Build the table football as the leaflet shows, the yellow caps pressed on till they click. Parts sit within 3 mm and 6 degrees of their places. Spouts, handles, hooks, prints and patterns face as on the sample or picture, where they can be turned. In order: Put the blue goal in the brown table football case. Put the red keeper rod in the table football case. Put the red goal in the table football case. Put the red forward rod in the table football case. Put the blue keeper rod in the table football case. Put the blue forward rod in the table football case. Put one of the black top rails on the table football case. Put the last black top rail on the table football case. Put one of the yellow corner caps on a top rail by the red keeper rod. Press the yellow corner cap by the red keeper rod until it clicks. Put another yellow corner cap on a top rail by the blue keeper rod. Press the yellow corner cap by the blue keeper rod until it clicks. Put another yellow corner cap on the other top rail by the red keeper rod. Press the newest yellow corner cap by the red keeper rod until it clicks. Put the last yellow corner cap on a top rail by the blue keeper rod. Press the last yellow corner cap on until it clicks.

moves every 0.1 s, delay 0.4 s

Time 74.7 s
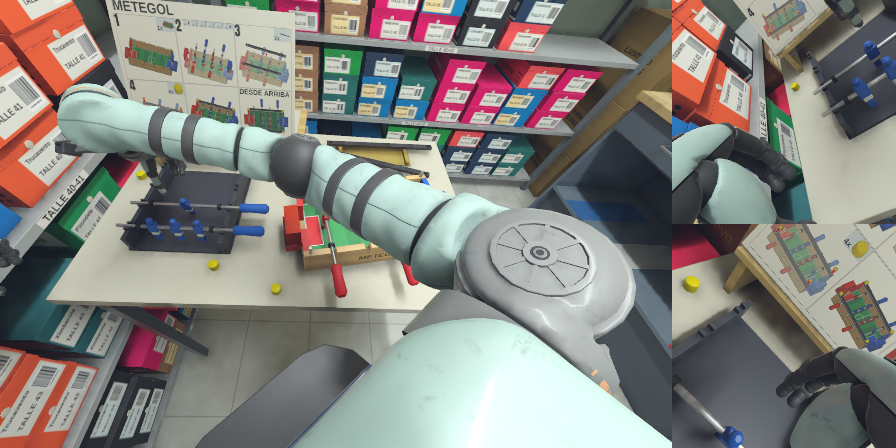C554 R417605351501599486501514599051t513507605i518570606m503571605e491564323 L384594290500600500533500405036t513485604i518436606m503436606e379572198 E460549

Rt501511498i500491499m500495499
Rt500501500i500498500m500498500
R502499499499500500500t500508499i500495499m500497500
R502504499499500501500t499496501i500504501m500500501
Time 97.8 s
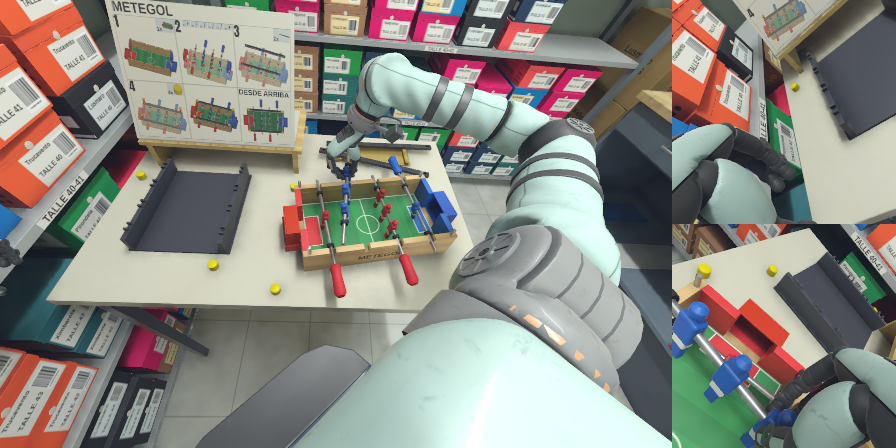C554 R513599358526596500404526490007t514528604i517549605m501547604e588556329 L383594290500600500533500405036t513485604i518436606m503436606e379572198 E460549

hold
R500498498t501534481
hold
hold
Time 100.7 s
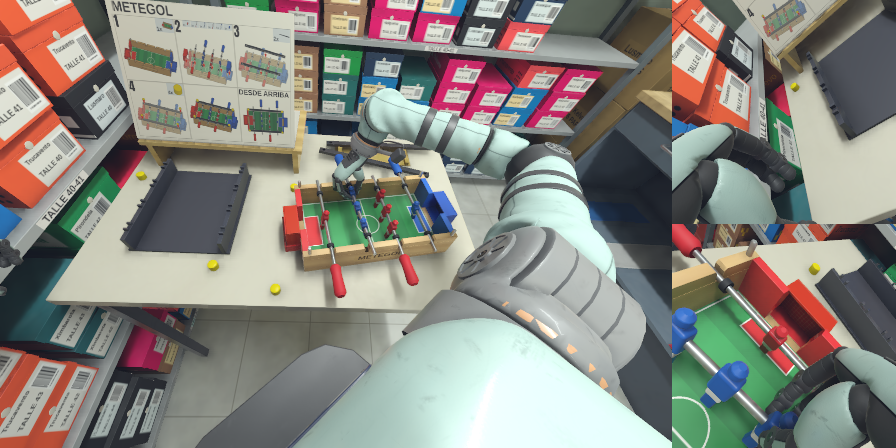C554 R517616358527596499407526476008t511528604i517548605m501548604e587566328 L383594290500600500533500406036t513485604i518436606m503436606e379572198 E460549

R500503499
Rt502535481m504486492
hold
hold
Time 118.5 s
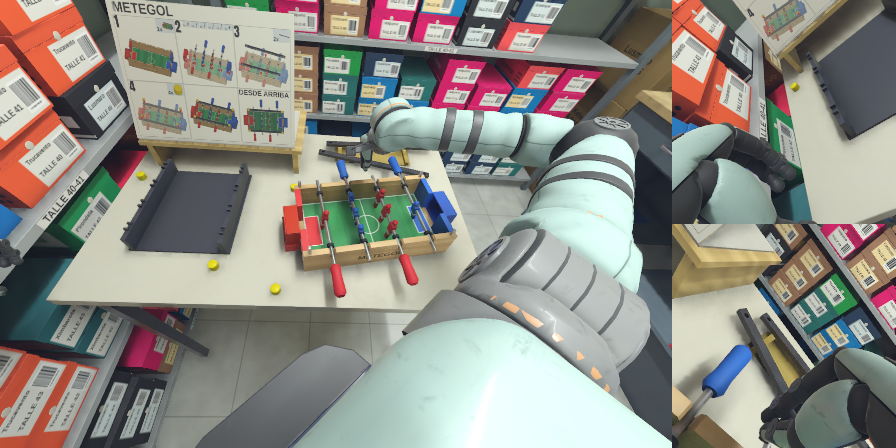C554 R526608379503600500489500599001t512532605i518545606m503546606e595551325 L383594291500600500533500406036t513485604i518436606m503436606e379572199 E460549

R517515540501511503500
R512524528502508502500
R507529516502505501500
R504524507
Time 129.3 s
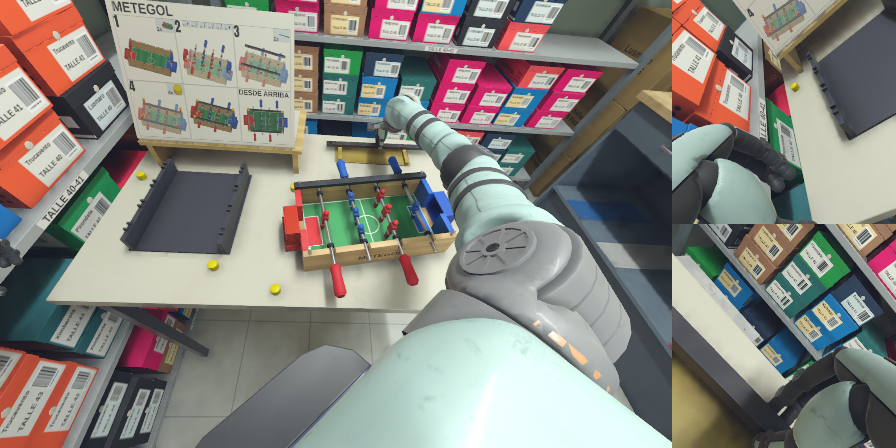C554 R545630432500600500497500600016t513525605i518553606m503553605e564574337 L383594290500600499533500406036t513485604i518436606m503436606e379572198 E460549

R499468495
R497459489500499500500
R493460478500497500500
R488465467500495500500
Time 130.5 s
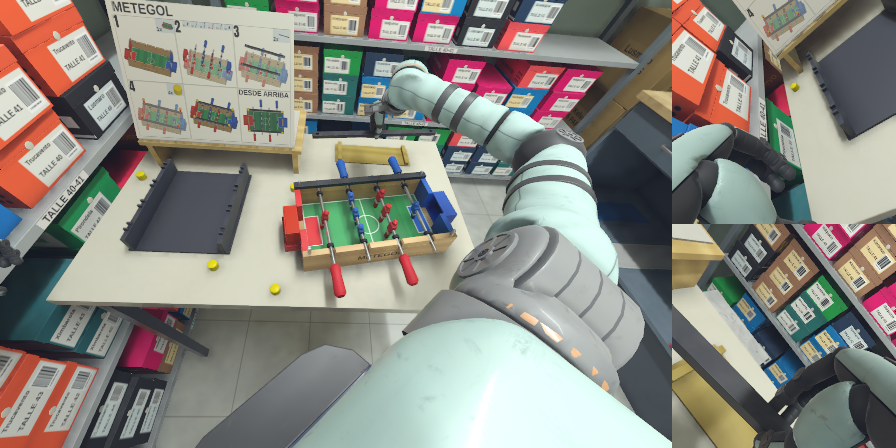C554 R533603407501600501485499599015t513525605i518553606m503553605e587560330 L383594291500600499533500405036t513485604i518436606m503436606e378572198 E460549

R459486481
R464494486
R474509490500499501500
R484521493
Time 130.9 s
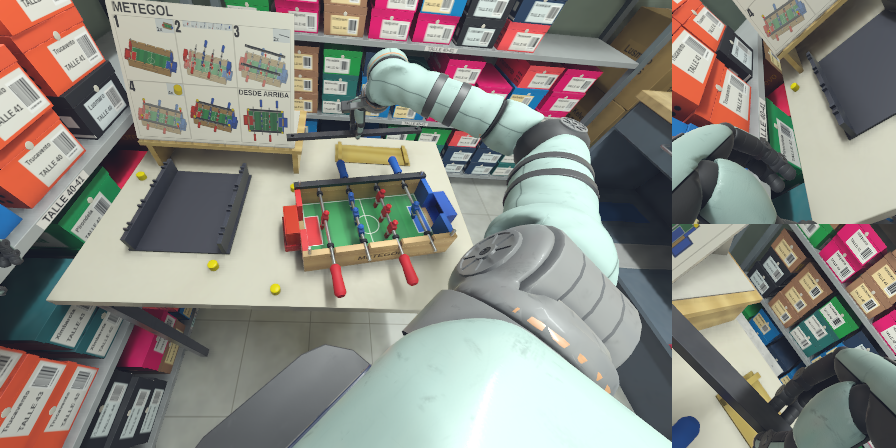C554 R516595394500600501480499598015t513525605i518553606m503553605e586556331 L383594291500600499533500406036t513485604i518436606m503436606e378572199 E460549

R493521496
R498515498
R500506499
hold
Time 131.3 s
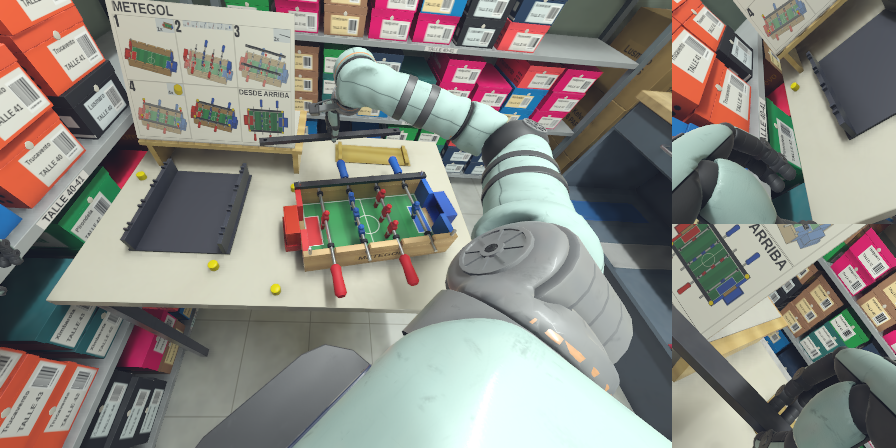C554 R502598389500600500478500598015t513525605i518553606m503553605e576562336 L383594290500600499533500406036t513485604i518436606m503436606e379572198 E460549

hold
B499500500
B493497495
B482491487
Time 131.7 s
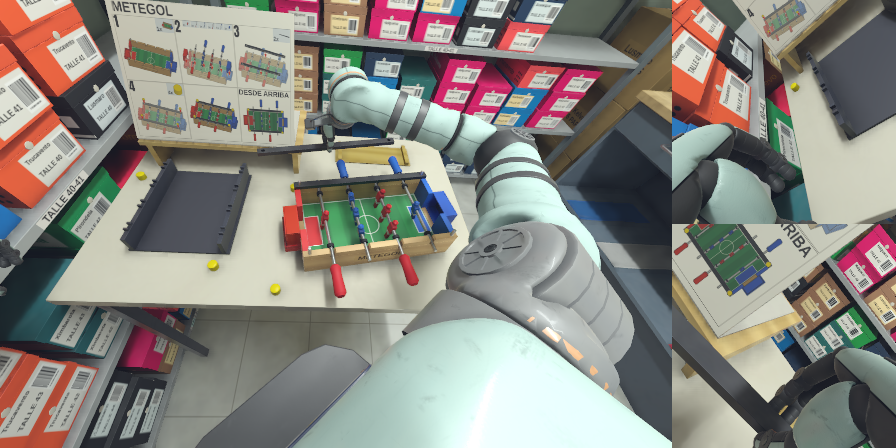C554 R501602388500600500478500598015t513525605i518553606m503553605e575565336 L383594290500600500533500406036t513485604i518436606m503436606e379572198 E460549

R504498497 B470486479
B459482472
B451478467
B447476464
B446477463
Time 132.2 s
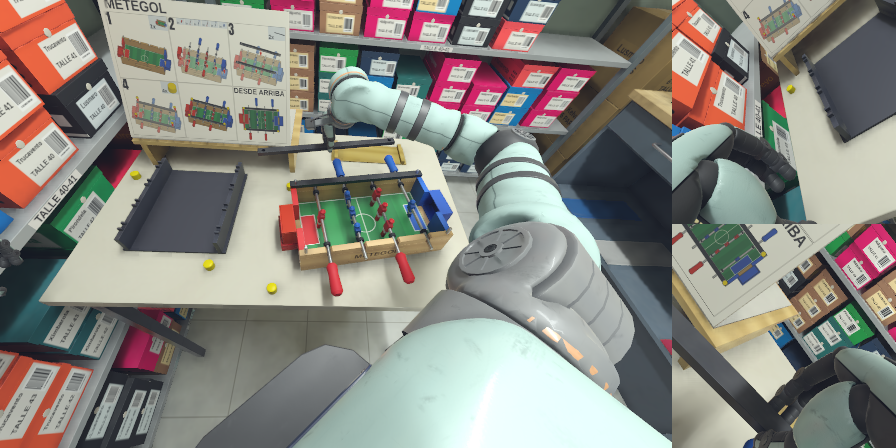C554 R503602388501600500478500598015t513525605i518553606m503553605e582564333 L384595290501600499533499405036t513485604i518436606m503436606e383571197 E460549

B449478464
B455480468
B463483473
B473488481
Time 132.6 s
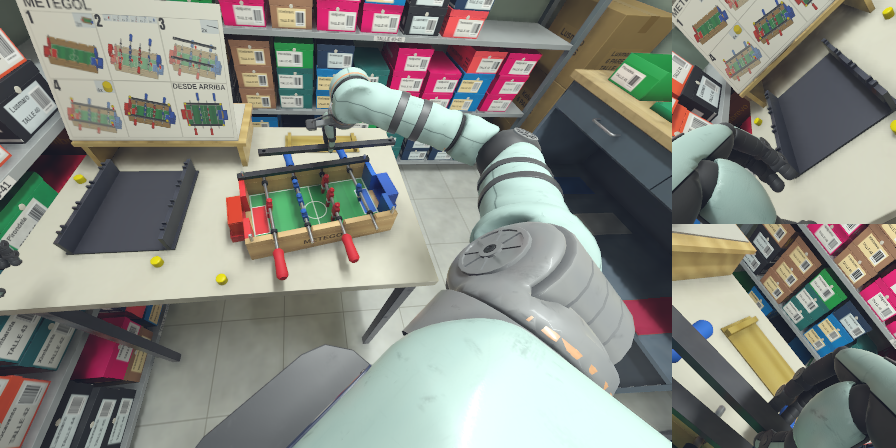C554 R501602388500600500478500598015t513525605i518553606m503553605e580564333 L383594290500600500533500406036t513485604i518436606m503436606e380572198 E460549

B485494490
hold
hold
R497499501500500499500
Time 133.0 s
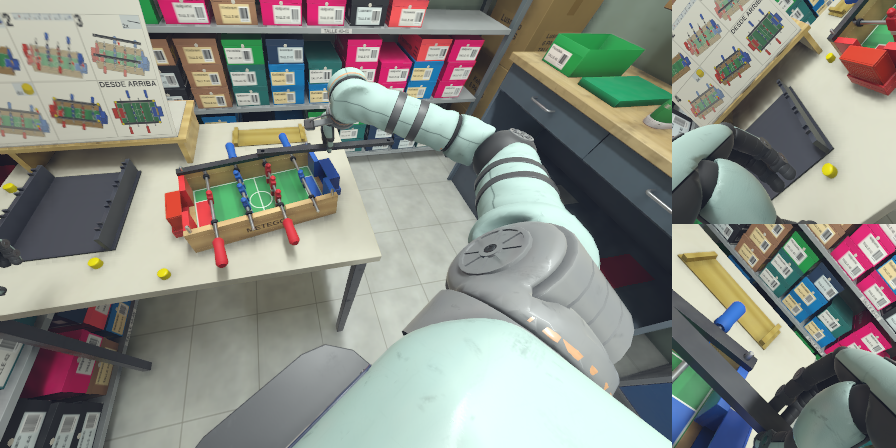C554 R500602389500600500478500598015t513525605i518553606m503553605e575565336 L382594291500600500533500406036t513485604i518436606m503436606e378572199 E460549

hold
hold
hold
hold
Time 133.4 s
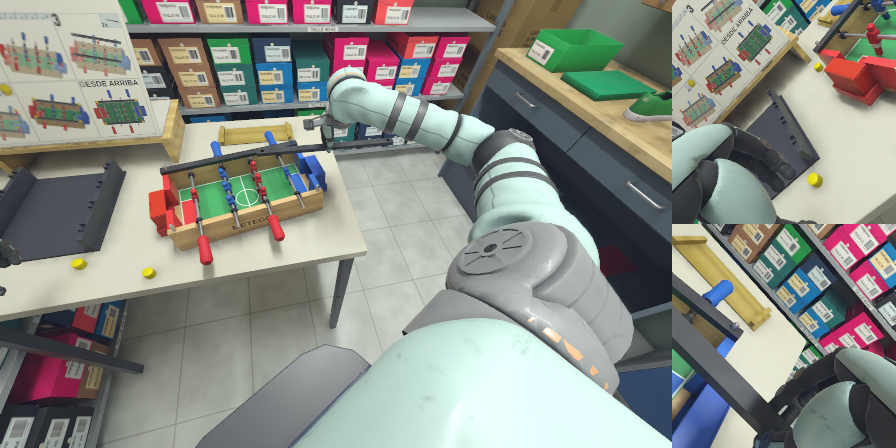C554 R501602389500600500478500598015t513525605i518553606m503553605e575565336 L383595291500600499533499406036t513485604i518436606m503436606e379572199 E460549

hold
hold
hold
E508500
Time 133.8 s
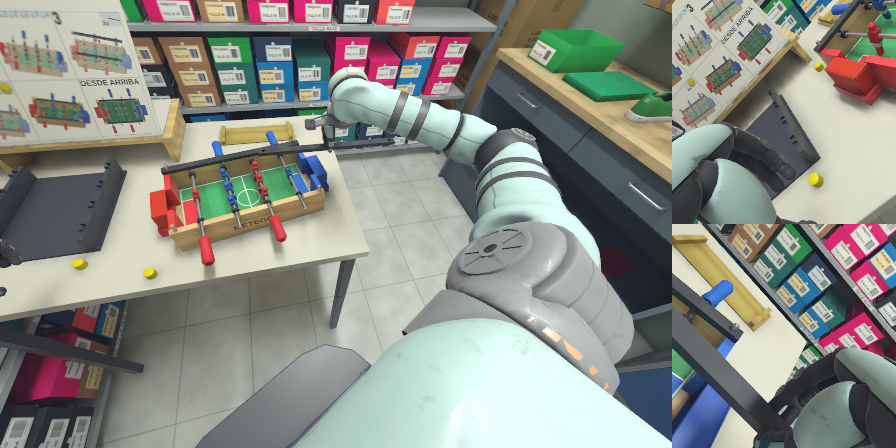C554 R501602389500600501478500598015t513525605i518553606m503553605e575565336 L383594290500600500533500406036t513485604i518436606m503436606e378572198 E460549

E532500
E563500
E588500
E594500
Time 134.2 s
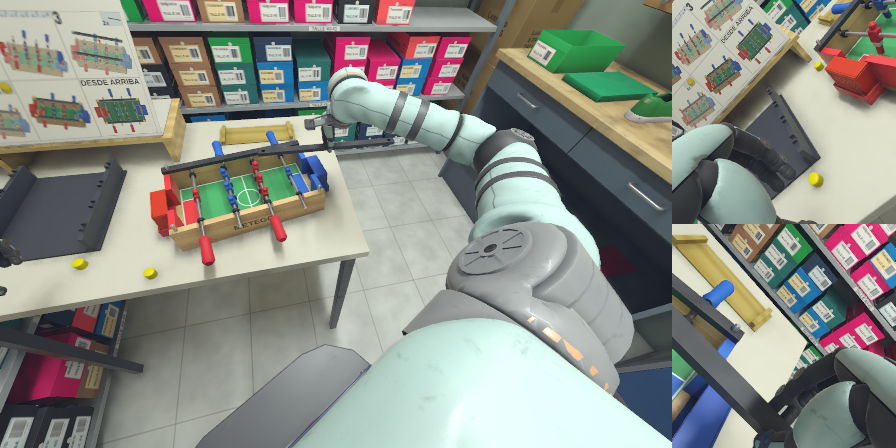C554 R502602388501600500478500598015t513525605i518553606m503553605e576565336 L383594291500600499533500405036t513485604i518436606m503436606e379572198 E460549

E577500
E547500
hold
hold
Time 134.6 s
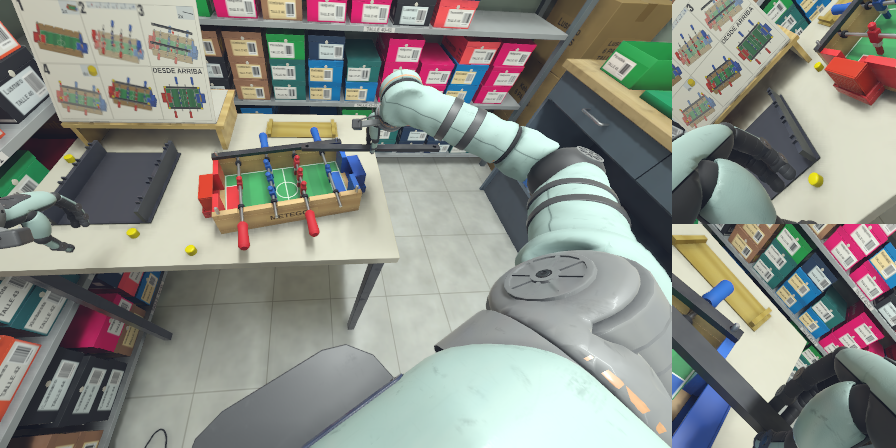C555 R544602382501600500505500600015t513525605i518553606m503553605e601564311 L404594319500600500506500400036t513485604i518436606m503436606e374571232 E476549

hold
hold
hold
hold
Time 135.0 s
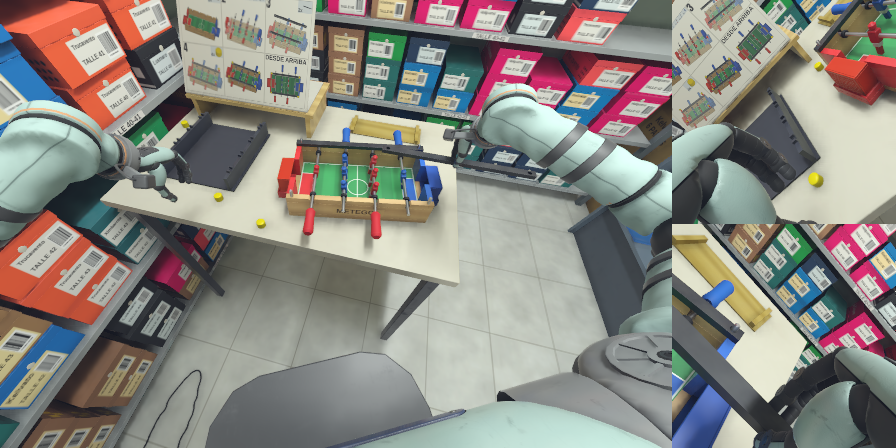C555 R574601369501600500526500597015t513525605i518553606m503553605e616564288 L424594337500600500485500401036t513485604i518436606m503436606e378571257 E488549

R492498496500499500500
R483497494
R471497490500497500500
R461497487500496500500
R456496485500496500500
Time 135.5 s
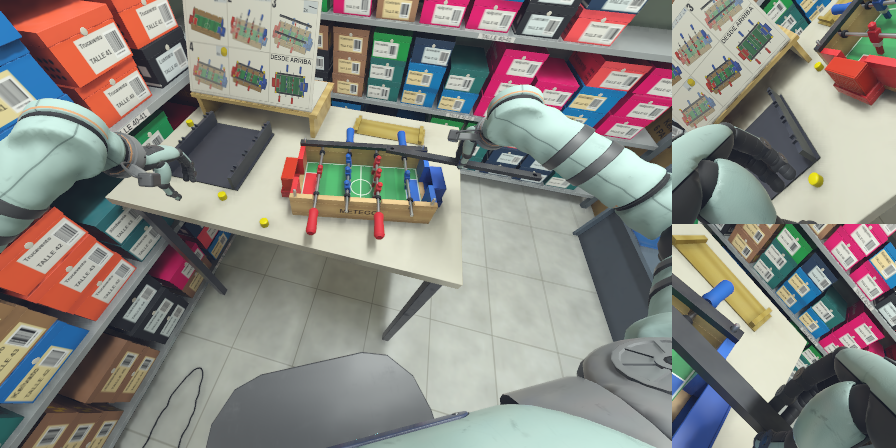C555 R575602368501600500526500596015t513525605i518553606m503553605e616564287 L425594338500600500484500401036t513485604i518436606m503436606e378571258 E488549

R454496485500496500500
R453497485500495501500
R453497484500495501500
R453496484500496500500
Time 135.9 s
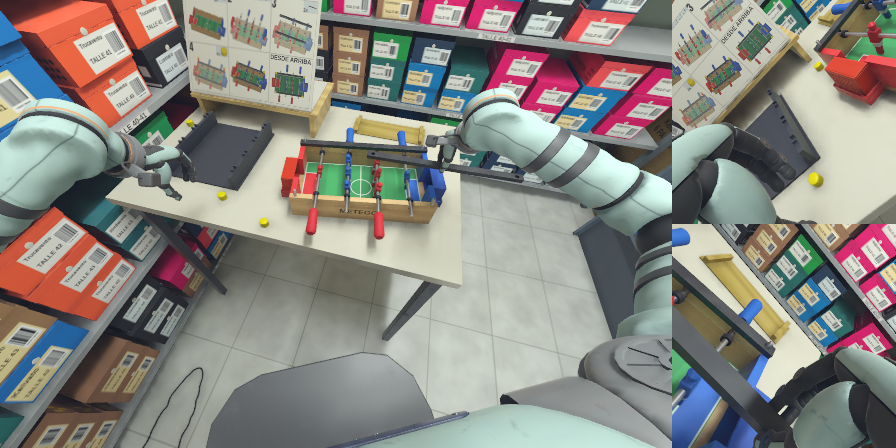C555 R561601364501600500522500598015t513525605i518553606m503553605e613566291 L425594338500600500484500401036t513485604i518436606m503436606e378571259 E488549

R454496485500496500500
R456498485499495501500
R459500486499495501500
R469508489500497500500
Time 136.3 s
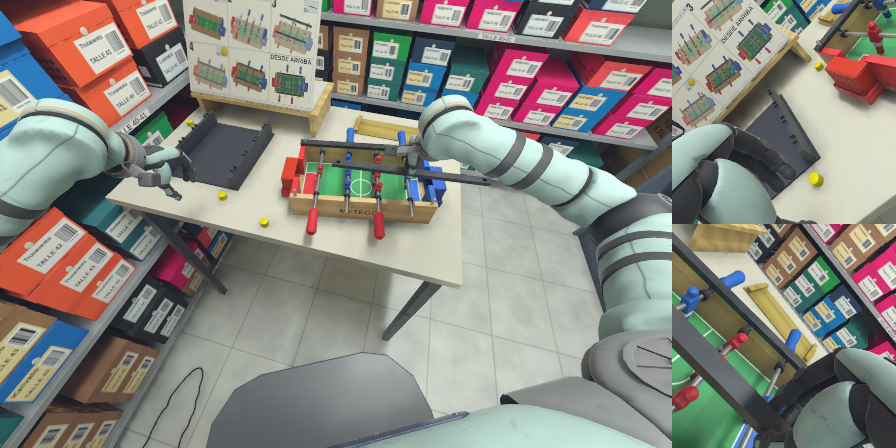C555 R540600357501600501515499599015t513525605i518553606m503553605e604569299 L425594337500600500484500401036t513485604i518436606m503436606e378571258 E488549

R480516492500498500500
R490516495
R498512498
R500506499
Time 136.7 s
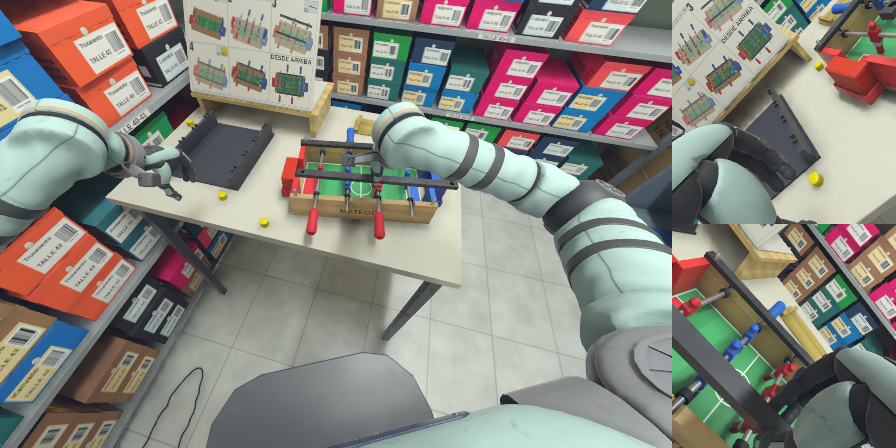C555 R520602351501600500508500600015t513525605i518553606m503553605e589573308 L425594337500600500484500401036t513485604i518436606m503436606e378571258 E488549

R501501499
hold
hold
hold
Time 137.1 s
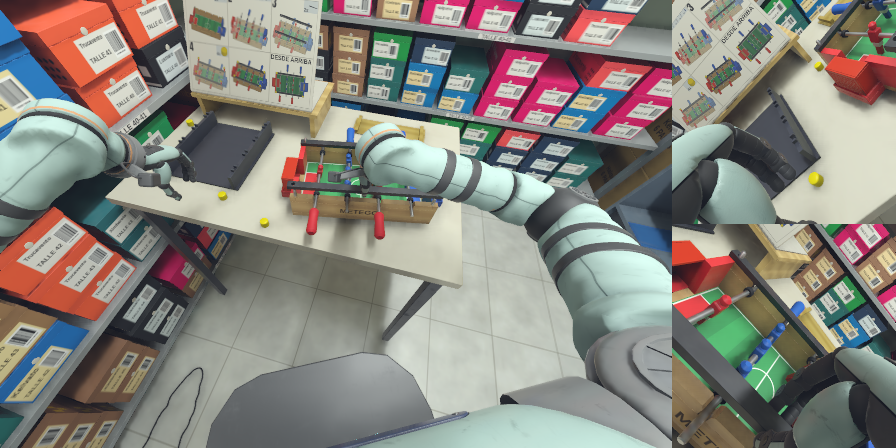C555 R517608350501600500507500600015t513525605i518553606m503553605e587577307 L425594337500600500484500401036t513485604i518436606m503436606e378571258 E488549

hold
hold
R501498499
hold
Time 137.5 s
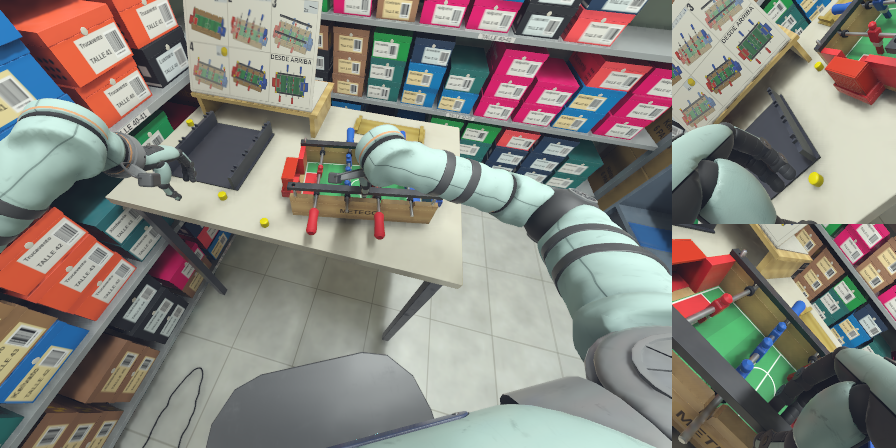C555 R517608350500600500507500600015t513525605i518553606m503553605e587577307 L425594337500600500484500401036t513485604i518436606m503436606e378571258 E488549

hold
R501503499501500501500
R500506500
R500506500
R501505499
R501502499
